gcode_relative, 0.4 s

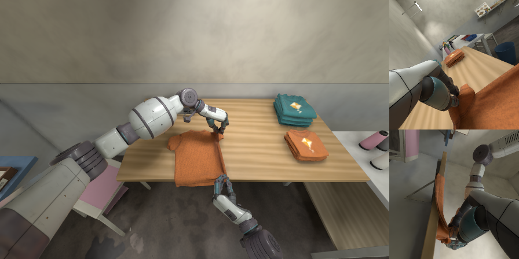R 461 -126 43, 97 -11 -20, 18 93 34, 0, tips 19 46 154, 29 62 155, 7 60 155. L 710 -128 87, 0 -25 -97, 4 97 -25, 0, tips 21 -50 154, 33 -66 156, 5 -64 155. Base. Head 0 48. Camera 189 0 672, 67 0 -74, 0 -100 0

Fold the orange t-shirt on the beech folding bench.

T1 G91 G1 X-0.7 Y9.3 Z1.8 A-14.5 B-0.3 C0.0 S0.0
T2 G91 G1 X-0.7 Y16.4 Z3.8 A-3.1 B0.3 C0.1 S0.0
